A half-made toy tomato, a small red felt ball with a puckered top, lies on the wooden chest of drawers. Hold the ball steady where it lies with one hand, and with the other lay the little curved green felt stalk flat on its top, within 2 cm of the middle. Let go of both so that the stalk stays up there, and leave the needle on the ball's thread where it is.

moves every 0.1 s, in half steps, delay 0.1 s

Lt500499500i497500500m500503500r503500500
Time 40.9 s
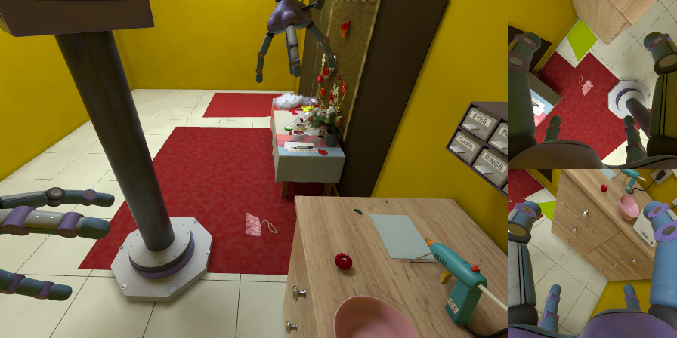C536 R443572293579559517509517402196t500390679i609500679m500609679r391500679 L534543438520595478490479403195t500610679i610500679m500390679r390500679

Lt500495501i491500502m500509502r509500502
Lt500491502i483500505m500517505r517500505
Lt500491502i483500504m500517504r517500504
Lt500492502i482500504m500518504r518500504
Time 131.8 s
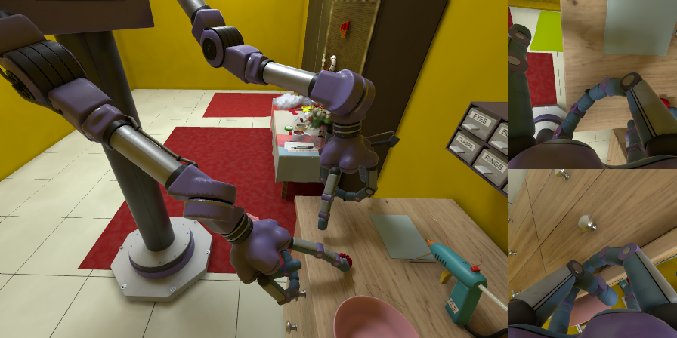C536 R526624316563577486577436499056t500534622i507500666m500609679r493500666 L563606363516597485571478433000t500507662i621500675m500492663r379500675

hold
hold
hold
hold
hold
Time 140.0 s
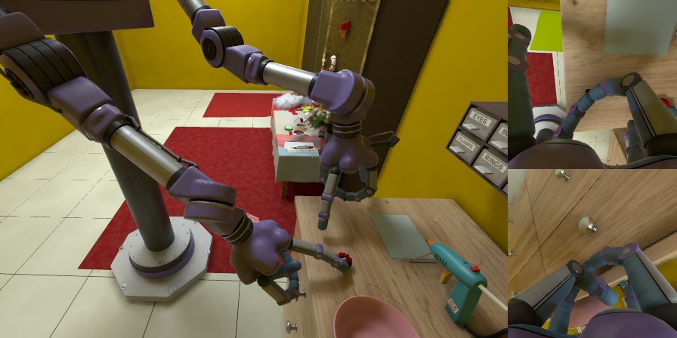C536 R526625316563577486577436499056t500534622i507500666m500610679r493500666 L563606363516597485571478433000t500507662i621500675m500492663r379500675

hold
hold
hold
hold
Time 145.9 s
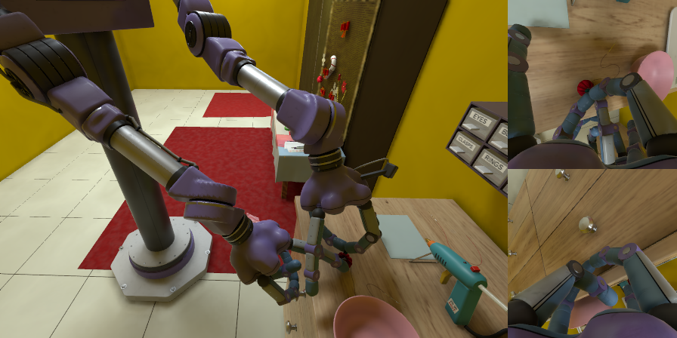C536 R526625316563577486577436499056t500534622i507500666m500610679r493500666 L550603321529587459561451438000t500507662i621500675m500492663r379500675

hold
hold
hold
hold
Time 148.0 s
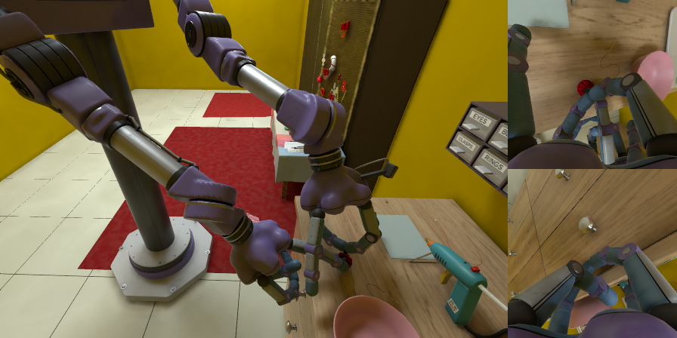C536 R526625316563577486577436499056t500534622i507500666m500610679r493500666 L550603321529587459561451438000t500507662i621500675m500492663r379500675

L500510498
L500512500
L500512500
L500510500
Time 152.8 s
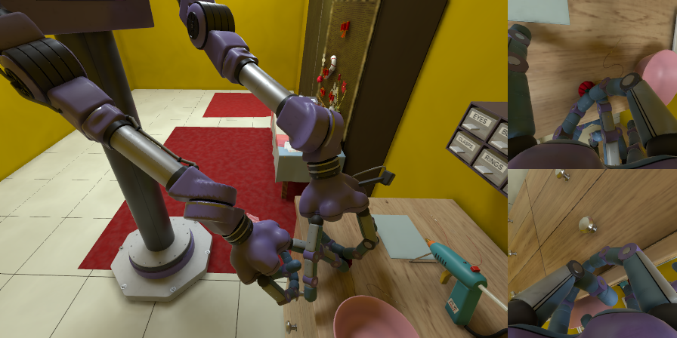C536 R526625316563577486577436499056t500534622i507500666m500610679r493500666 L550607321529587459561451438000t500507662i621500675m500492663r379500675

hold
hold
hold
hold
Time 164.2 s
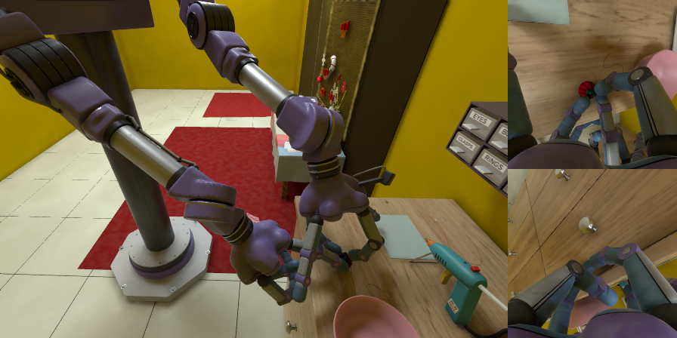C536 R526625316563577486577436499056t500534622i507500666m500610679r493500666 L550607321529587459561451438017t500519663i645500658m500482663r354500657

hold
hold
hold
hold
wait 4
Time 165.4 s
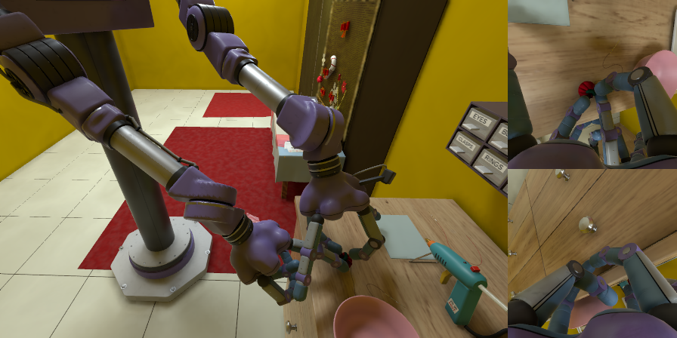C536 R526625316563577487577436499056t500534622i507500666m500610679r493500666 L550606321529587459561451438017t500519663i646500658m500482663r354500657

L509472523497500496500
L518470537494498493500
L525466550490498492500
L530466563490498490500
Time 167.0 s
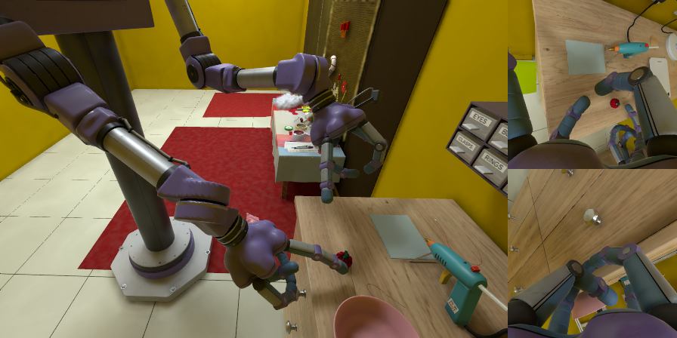C536 R522621312563577488577437501056t500534622i507500666m500610679r493500666 L567583358550571450550429450017t500519663i646500658m500482663r354500657

R446478475499488496500 L500500500
R430480476501488494500
R419478474500488492500
R412482478500488490500
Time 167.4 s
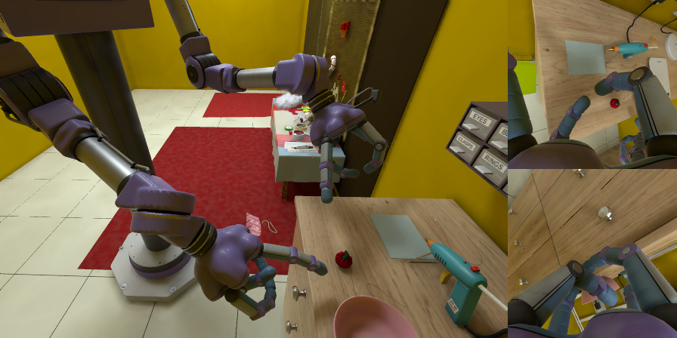C536 R509617307566575493575434507056t500534622i507500666m500610679r493500666 L567583358550570450550429450017t500519663i646500658m500482663r354500657

R410482482500488488500
R407484487500488488500
R408486489500490490500
R410488490502492489500
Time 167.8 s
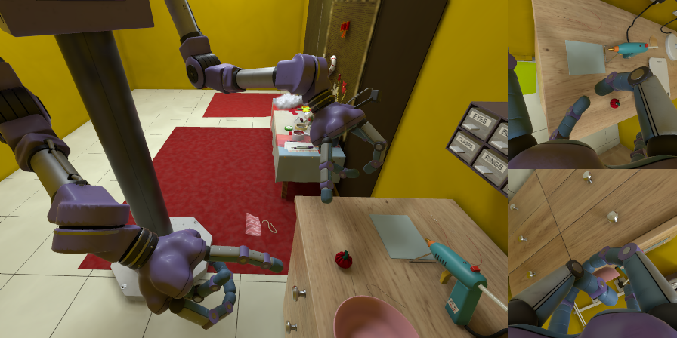C536 R490612303572569497569429514056t500534622i507500666m500610679r493500666 L567583358550570450550429450017t500519663i646500658m500482663r354500657

R414490491501492487500
R425492493500494490500
R438494497500494492500
R454496497501496494500
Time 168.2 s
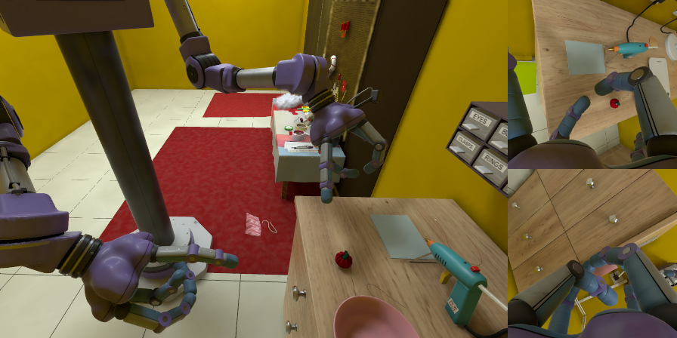C536 R473610302577564501563424517056t500534622i507500666m500610679r493500666 L567583358550570450550429450017t500519663i646500658m500482663r354500657

R465498497501498494500
R481498498
hold
hold
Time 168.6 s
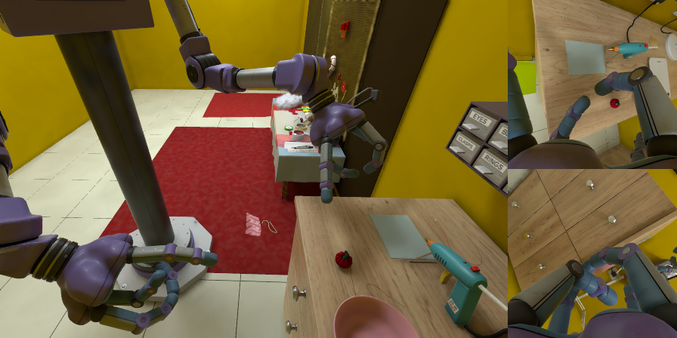C536 R467609301579561502560422518056t500534622i507500666m500610679r493500666 L567583358550570450550429450017t500519663i646500658m500482663r354500657

hold
Rt500497511i493500499r507500499
Rt500485530i514500508r486500508
Rt500484529i513500507r487500507
Rt500486518i515500508r485500508
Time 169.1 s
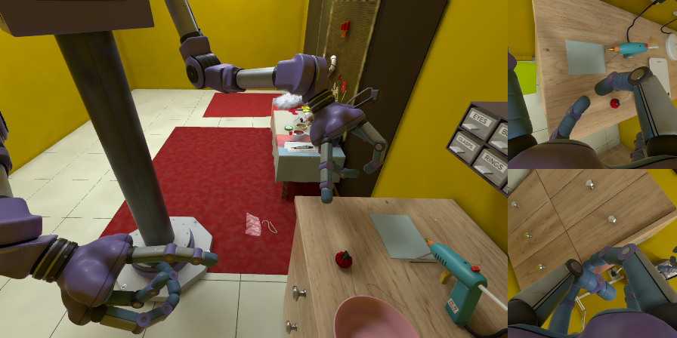C536 R467609301579561502560422518060t500530635i509500669m500610679r491500669 L567583358550571450550429450017t500519663i646500658m500482663r354500657

Rt500487509i515500507r485500507
Rt500478519i516500507r484500507
Rt500479516i516500506r484500506
Rt500476516i517500505r483500505
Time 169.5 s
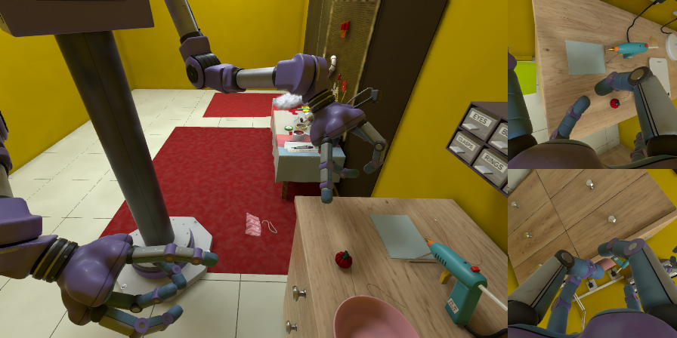C536 R467609301579561502560422518081t500509660i529500678m500610679r471500678 L567583358550571450550429450017t500519663i646500658m500482663r354500657

Rt500469517i517500504r483500504
Rt500469516i517500504r483500504
Rt500467512i517500503r483500503
Rt500471507i518500502r482500502
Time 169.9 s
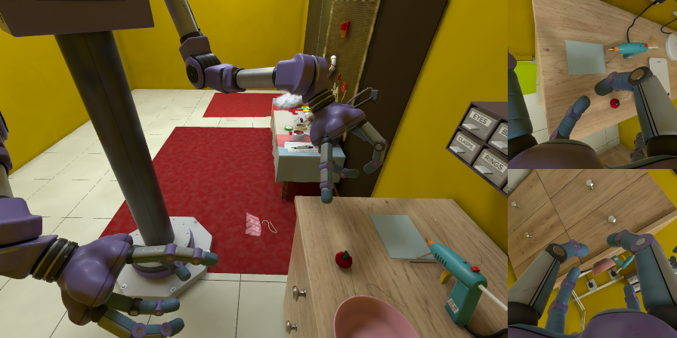C536 R467609301579561502560422518118t500472684i549500684m500610679r451500684 L567583358550571450550429450017t500519663i646500658m500482663r354500657

Rt500473503i518500501r482500501
Rt500475500i518500500r482500500
Rt500475498i518500499r482500499
Rt500472497i518500498r482500498
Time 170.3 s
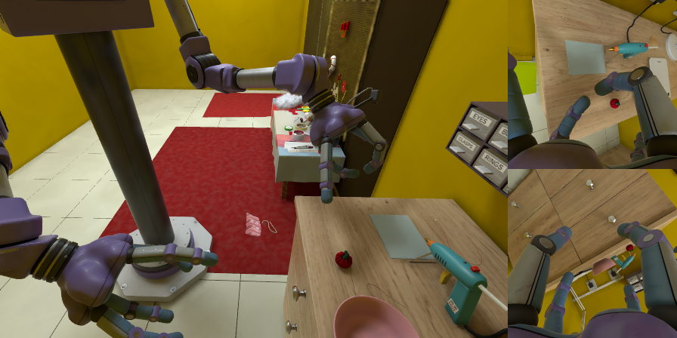C536 R467609301579561502560422518150t500440690i568500687m500610679r432500687 L567583358550571450550429450017t500519663i646500658m500482663r354500657

Rt500472495i518500498r482500498
Rt500476494i518500497r482500497
Rt500481493i518500496r482500496
Rt500484493i515500495r485500495
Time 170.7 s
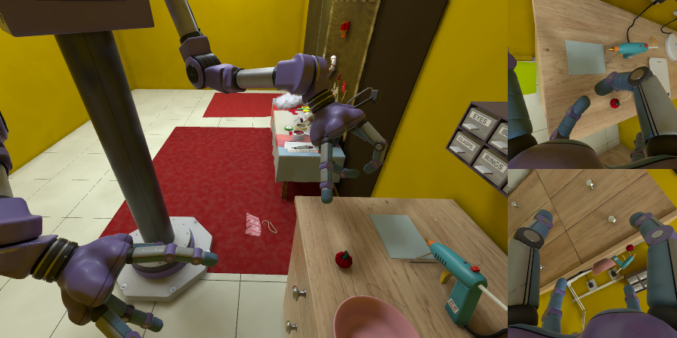C536 R467609301579561502560422518189t500402685i593500685m500610679r407500685 L567583358550571450550429450017t500519663i646500658m500482663r354500657

Rt500491496i512500496r488500496
Rt500497498i507500497r493500497
Rt500502500
Rt500503500
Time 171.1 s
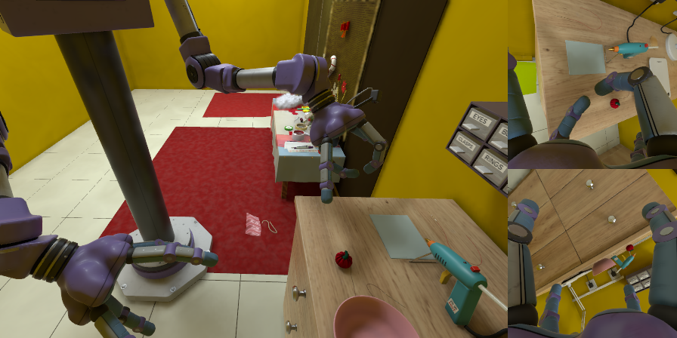C536 R467609301579561502560422518196t500387679i609500680m500610679r391500680 L567583358550571450550429450017t500519663i646500658m500482663r354500657

hold
hold
hold
hold
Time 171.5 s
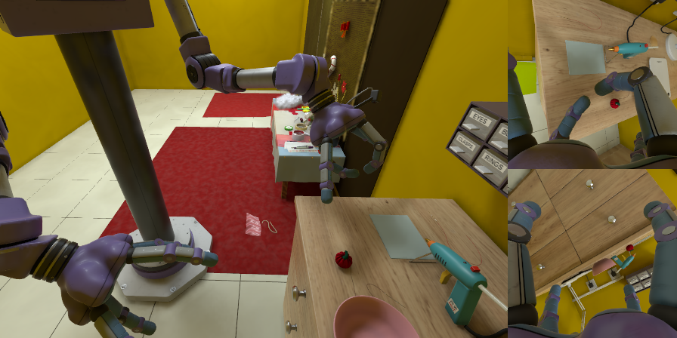C536 R467609301579561502560422518196t500390679i610500679m500610679r390500679 L567583358550571450550429450017t500519663i646500658m500482663r354500657

hold
hold
hold
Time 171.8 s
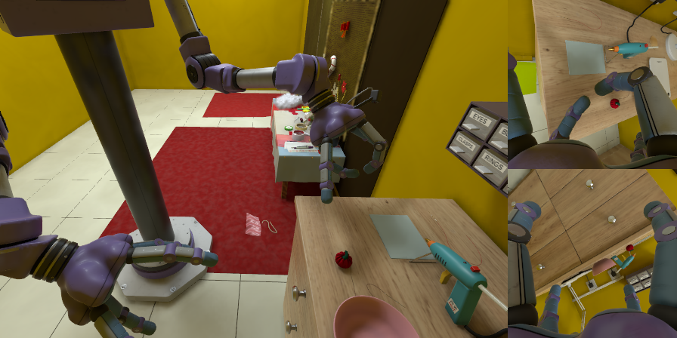C536 R467609301579561502560422518196t500390679i610500679m500610679r390500679 L567583358550571450550429450017t500519663i646500658m500482663r354500657

hold
hold
hold
hold
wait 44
done
